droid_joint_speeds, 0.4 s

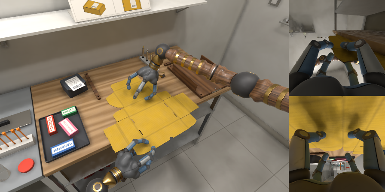R joints 12 66 -59 45 79 -78 -108, 895 4 904, 3 50 -86, -67 65 36, 100, tips 0 -60 179, 60 0 179, 0 60 179, -60 0 179. L joints 99 28 -107 102 105 -65 -128, 573 117 855, 25 -95 -16, 65 29 -70, 40, tips 0 30 179, 29 0 179, 0 -29 179, -29 0 179. Torso joints 344. Base. Camera 263 338 1607, 60 -36 -72, -49 -87 3

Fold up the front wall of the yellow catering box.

[-0.04, -0.02, 0.00, -0.08, 0.00, 0.05, -0.05, 0.49, 0.000, 0.000, 0.000, 0.000, 0.000, 0.000, 0.000, 0.000, 0.000, 0.000, 0.000, 0.000, -0.15, 0.01, -0.04, 0.01, -0.01, 0.18, 0.03, 0.88, 0.000, -0.017, 0.000, -0.020, 0.000, -0.001, 0.000, 0.021, 0.001, 0.016, 0.000, 0.001, 0.002, 0.000, 0.000, 0.000]
